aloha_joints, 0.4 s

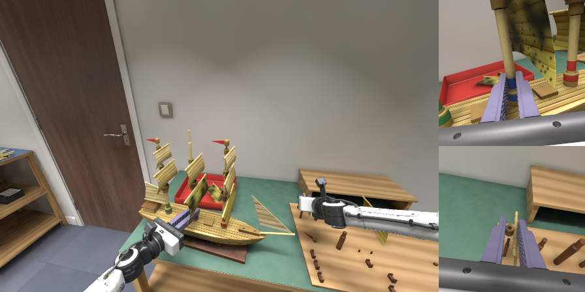R joints 83 58 -115 86 12 -42 -79, 668 -467 128, 80 -30 -52, -33 -94 3, 20. L joints 33 21 -49 72 -42 8 79, 663 10 132, 74 -67 -9, -67 -74 0, 15. Torso joints 390. Base. Camera 161 -14 625, 91 -14 -40, -15 -99 0
[0.573, 0.370, -0.849, 1.263, -0.733, 0.147, 1.379, 0.11, 1.455, 1.021, -2.007, 1.500, 0.208, -0.729, -1.386, 0.16, 0.390, 0.000, 0.000, 0.000]

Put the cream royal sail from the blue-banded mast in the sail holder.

[0.573, 0.371, -0.850, 1.264, -0.733, 0.146, 1.380, 0.00, 1.444, 1.021, -2.005, 1.499, 0.195, -0.728, -1.375, 0.00, 0.390, 0.000, 0.000, 0.000]
